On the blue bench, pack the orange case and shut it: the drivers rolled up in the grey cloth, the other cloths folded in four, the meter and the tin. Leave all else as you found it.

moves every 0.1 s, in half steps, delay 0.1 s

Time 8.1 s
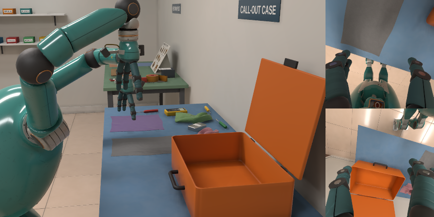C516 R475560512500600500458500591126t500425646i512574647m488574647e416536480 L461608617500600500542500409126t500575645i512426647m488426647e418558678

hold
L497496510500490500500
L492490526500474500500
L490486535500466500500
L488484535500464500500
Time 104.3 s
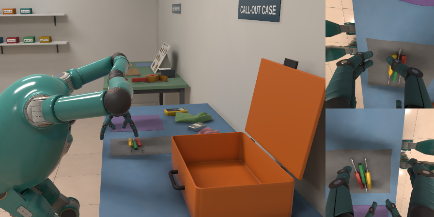C516 R451633617500600500401500487126t500425646i512574647m488574647e461576543 L446635655500600500599500513030t500524646i512477647m488477646e441569730

hold
R500504500t500508500i500492500m500492500 L498502500
R498508500t500512500i500488500m500488500 L498506500
R498508500t500511500i500489500m500489500 L498508498
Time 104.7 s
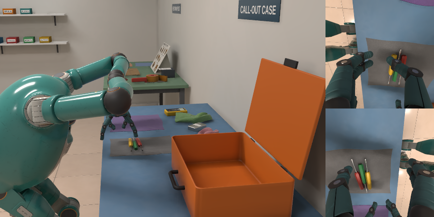C516 R451633617500600500401500487123t500429646i512569647m488569647e460576543 L446635655500600500599500513030t500524646i512477647m488477646e441569730

R498508500t500509499i500490499m500490499 L498506498
R496508500500500502500t500507500i500489500m500489500 L498506500
R496508502t500506500i500489500m500489500 L496506500
R498508502t500506500i500488500m500488500 L498506498
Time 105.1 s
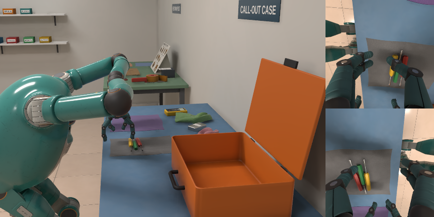C516 R450635617500600500401500487097t500441646i512555647m488555647e461577543 L445637655500600500599500513030t500524646i512477647m488477646e442570730

R498510500t500507500i500489500m500489500 L498506498
R498510500t500507500i500489500m500489500 L498506500
R498508500t500508500i500488500m500488500 L498506500
R498506500t500508500i500488500m500488500 L498506500
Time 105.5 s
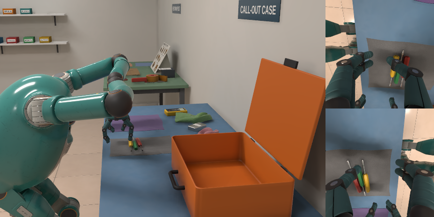C516 R450637618500600500401500487076t500449646i512542647m488542647e461578543 L445638655500600500599500513030t500524646i512477647m488477646e442571729

R496508502t500509500i500488500m500488500 L496506498
R496508502t500509500i500488500m500488500 L498506498
R498508500t500509500i500495500m500495500 L498506500
R498508500t500512500i500494500m500494500 L498506500
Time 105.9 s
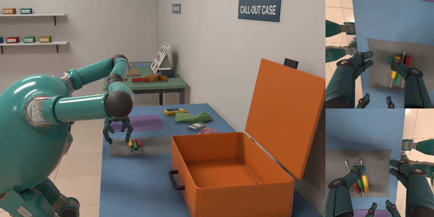C516 R449639618500600500401500487052t500459646i512528647m488528647e461579544 L444640655500600500599500513030t500524646i512477647m488477646e442571729

R498508500t500512500i500496500m500496500 L498506500
R498508502t500512500 L498506500
R498508502t500508498i500492498m500492498 L498506498
R498508500t500504500i500499500m500499500 L496506498
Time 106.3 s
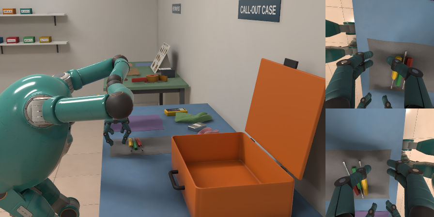C516 R449640618500600500401500487034t500473646i512524647m488524647e462580544 L444641655500600500599500513030t500524646i512477647m488477646e443572729

R498508500 L496506500
R498508500 L498506500
R498508500 L498506500
R498508500 L498506500
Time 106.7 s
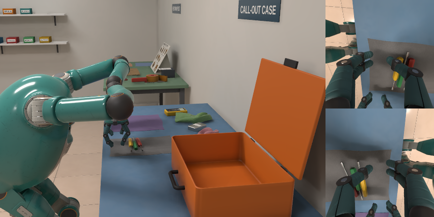C516 R448642618500600500401500487030t500475646i512522647m488522647e462581544 L443642654500600500599500513030t500524646i512477647m488477646e443573729

R496508500 L498506498
hold
L500502500
hold
hold
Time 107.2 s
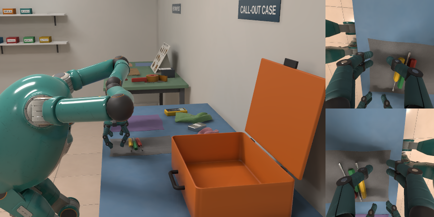C516 R448643618500600500401500487030t500475646i512523647m488523647e462582544 L443643654500600500599500513030t500524646i512477647m488477646e443573728

R500508502 L500506500
R500514502 L500512500
R502514500 L500514500
R500514500 L500514500
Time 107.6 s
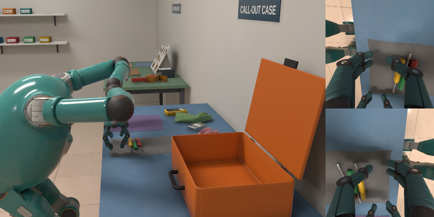C516 R448645618500600500401500487030t500475646i512523647m488523647e463583544 L443645654500600500599500513030t500524646i512477647m488477646e444574728

R500516500 L500516500
R500516500 L500516500
R500514500 L500514500
R500514500 L500512500500500498500
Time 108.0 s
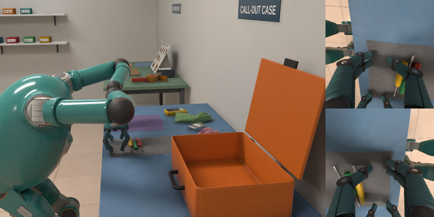C516 R448649618499600500401499487030t500475646i512523647m488523647e463585545 L443648654500600500599500513030t500524646i512477647m488477646e444576728

L500508500
R500502500
hold
hold
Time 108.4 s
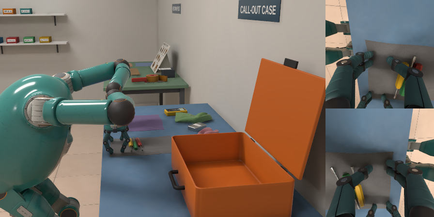C516 R448650618500600500401500487030t500475646i512523647m488523647e463586545 L443650654501600500599499513030t500524646i512477647m488477646e445577728

L500502500
R500502500 L500504500
R500504500 L500504500
R500506500 L500504500
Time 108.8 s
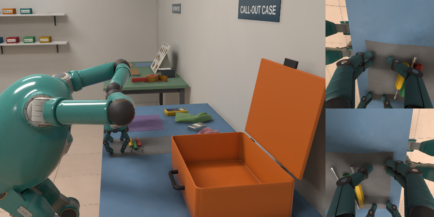C516 R448650618500600500401500487030t500475646i512523647m488523647e463586545 L443650654501600500599499513030t500524646i512477647m488477646e445578728

R500506500 L500504500
R500506500 L500506500
Rt500501499 Lm500499500
Ri500501500m500501500
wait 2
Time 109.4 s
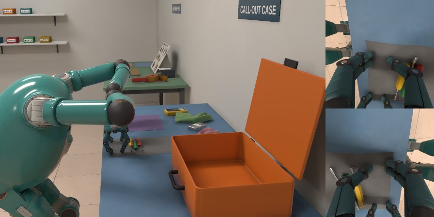C516 R447651618499600500401500487029t500476645i512522646m488522646e463587545 L443651654501600500599500513029t500524646i512477646m488478646e445578728

Li500499501m500499501
hold
Rm500502501
Rt500504501i500496501m500497501 Lt500494500i500504501m500504501
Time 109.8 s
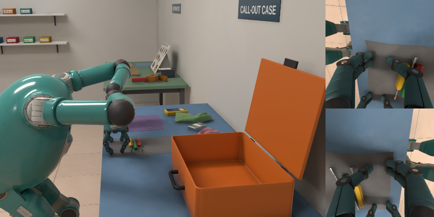C516 R447651618499600500401499487029t500476645i512522646m488522646e463587545 L443651654500600500599500513029t500524646i512477646m488478646e445578728

Rm500496501 Li500504500m500505500
R502504500t500504500i500496500 L502504502t500494500i500505500m500505500
Rt500506500i500495500m500495500 L502504502t500494500i500505500m500505500
Rt500506500i500495500m500495500 Lt500494500m500505500
